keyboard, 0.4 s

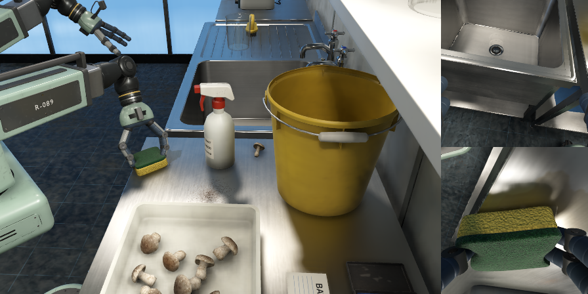R -211 610 904, 26 87 -43, 86 0 51, 67, tips 0 -47 145, 12 38 147, -12 37 146. L -340 432 1298, 75 66 -3, 3 -7 -100, 126, tips 0 75 145, 12 -74 147, -12 -74 147. Camera 1535, -1 54 84, 100 3 0

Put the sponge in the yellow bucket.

R> d25 r46 s19 i3 e3 x16
